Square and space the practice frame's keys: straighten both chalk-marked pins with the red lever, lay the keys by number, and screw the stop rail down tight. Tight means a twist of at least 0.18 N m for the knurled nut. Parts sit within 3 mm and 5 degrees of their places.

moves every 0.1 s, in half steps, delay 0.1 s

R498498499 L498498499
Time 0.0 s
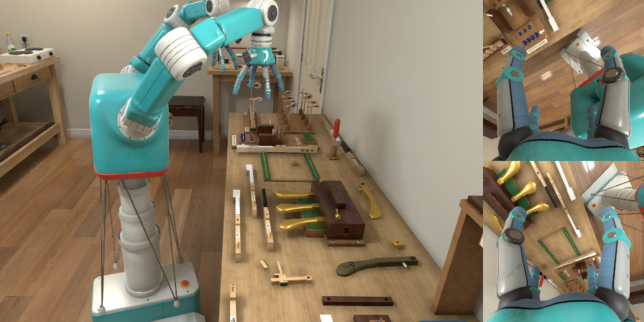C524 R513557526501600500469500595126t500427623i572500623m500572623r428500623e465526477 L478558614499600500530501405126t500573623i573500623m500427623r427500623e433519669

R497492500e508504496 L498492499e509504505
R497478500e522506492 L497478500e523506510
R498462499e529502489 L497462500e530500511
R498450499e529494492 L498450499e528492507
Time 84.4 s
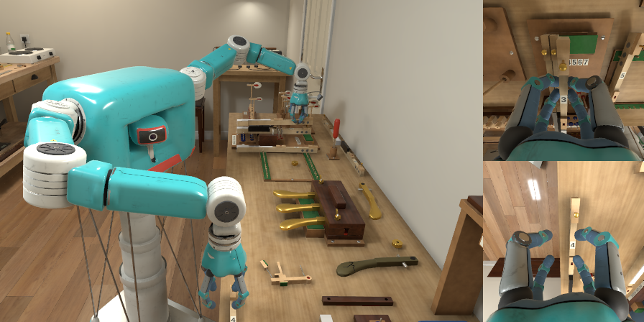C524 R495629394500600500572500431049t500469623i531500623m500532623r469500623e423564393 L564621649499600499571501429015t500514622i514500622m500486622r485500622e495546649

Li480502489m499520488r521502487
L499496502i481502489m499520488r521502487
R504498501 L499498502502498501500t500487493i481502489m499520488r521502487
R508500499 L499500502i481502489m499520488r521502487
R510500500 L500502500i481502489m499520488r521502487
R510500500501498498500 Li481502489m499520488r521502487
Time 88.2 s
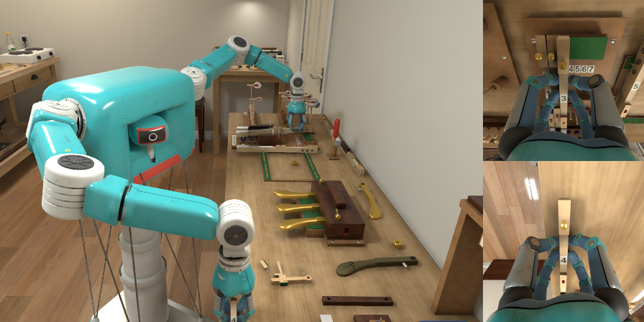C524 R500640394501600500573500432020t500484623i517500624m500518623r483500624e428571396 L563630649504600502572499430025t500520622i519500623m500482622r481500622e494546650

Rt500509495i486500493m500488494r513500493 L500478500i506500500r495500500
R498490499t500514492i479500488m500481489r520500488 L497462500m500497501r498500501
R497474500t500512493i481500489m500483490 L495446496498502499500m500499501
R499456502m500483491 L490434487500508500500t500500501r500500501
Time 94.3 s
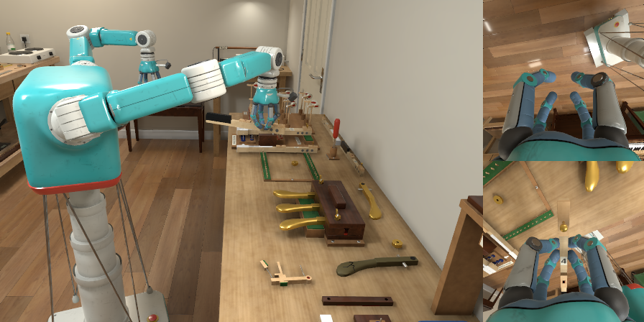C524 R522590544500600500406500466015t500486622i515500622m500515622r486500622e480544486 L401592661500600500561500421035t500525623i525500623m500476623r476500623e329541668

Ri482499490m502485492r516499492 B558525534
R499498504500500500500i482499490m502485492r516499492 B564526540
Ri482499490m502485492r516499491 B569526543
Ri483499490m502485492r516499491 B570527545
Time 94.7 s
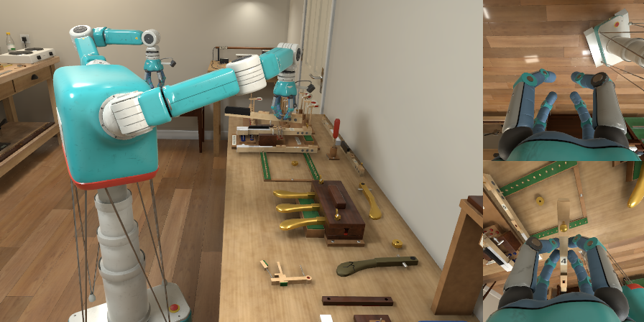C524 R543590581500600500413500450015t500486622i515500622m500515622r486500622e516544521 L404592674500600500574500433035t500525623i525500623m500476623r476500623e331541670

Ri483499490m502485492r516499491 B569528545
Ri483499490m502485492r515499491 B567529540
Ri483499490m502485492r515498491 B563530533
Ri483498490m502485492r515498491 B555530527
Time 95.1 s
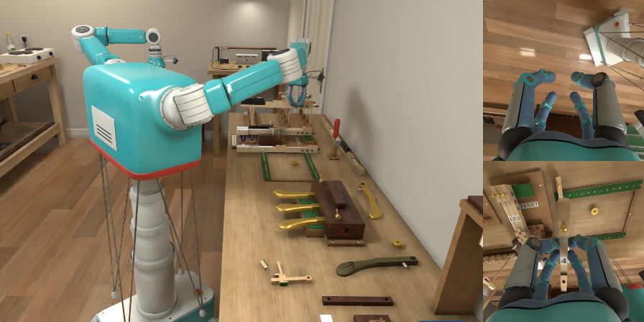C524 R557590619499600500423500436015t500486622i515500622m500515622r486500622e537544550 L403592687500600500584500446035t500525623i525500623m500476623r476500623e332541670

Ri483498490m502485492r515498492 B546531519
R497494495i482498490m502485492r516498492 B537532509
Ri482498490m502485492r516498492 L495496496 B526533498
Ri482498490m502485492r516498491 B513534488
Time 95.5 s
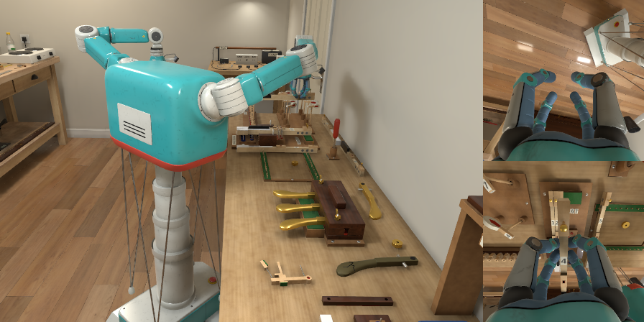C524 R563590650499600500432499426015t500486622i515500622m500515622r486500622e552544579 L402593698500600500591500458035t500525623i525500623m500476623r476500623e334541671

Ri483498490m502485492r516498491 L497496495
Ri483498490m502485492r516498491
Ri483498490m502485492r515498491
Ri483498490m502485492r515498491
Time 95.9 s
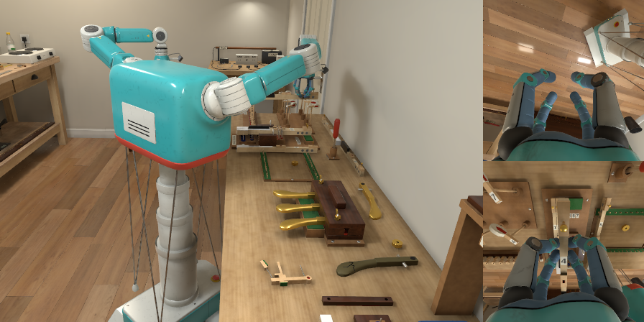C524 R567590649499600500431500428015t500486622i515500622m500515622r486500622e555544578 L407592700500600500590500456035t500525623i525500623m500476623r476500623e338541676

Ri483498490m502485492r515498491
Ri482498490m502485492r516498492
Ri482498490m502485492r516498492
Ri482498490m502485492r516498492
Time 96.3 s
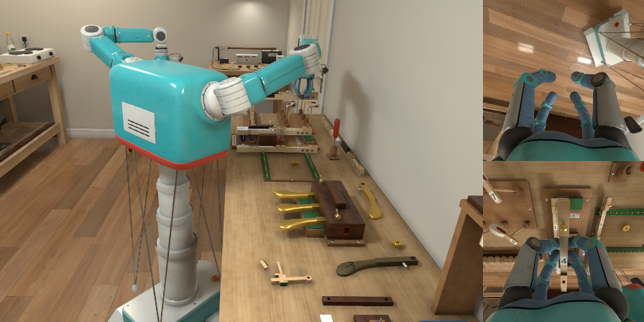C524 R567590649499600500431500428015t500486622i515500622m500515622r486500622e554544578 L407592701500600500590500456035t500525623i525500623m500476623r476500623e338541676

Ri482498490m502485492r516498491
Ri483498490m502485492r516498491 B500500500
R497508495i483498490m502485492r515498491
R489524491i483498491m502486493r515498492
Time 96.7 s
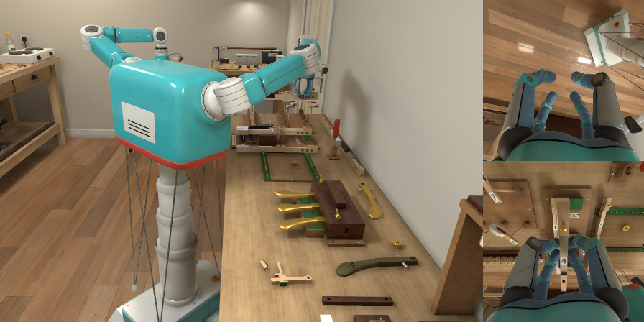C524 R567590649499600500431500428015t500486622i515500622m500515622r486500622e555544578 L407592701500600500590500456035t500525623i525500623m500476623r476500623e338541676

R491542485i483498491m502486493r515498492
R487558484i483498491m502485493r515498492
R489568489500498500500i483498490m502485492r515498492
R493572492i483498490m502486492r515498492
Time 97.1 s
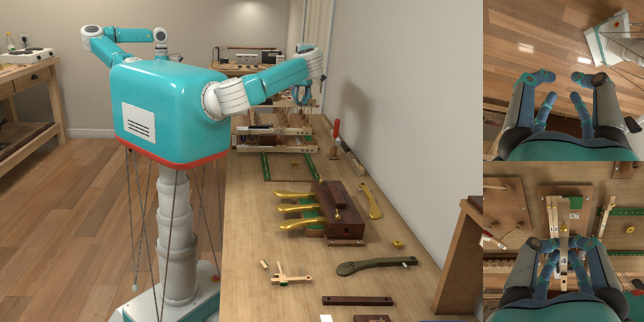C524 R565600647500600500431500428015t500486622i515500622m500515622r486500622e558547575 L407592701500600500590500456035t500525623i525500623m500476623r476500623e338541676

R497564495i483498490m502486492r515498492
R497550498i483498491m502486493r515498492
R497536498i483498491m502486493r515498492
R497524498i483498491m502486493r515498492
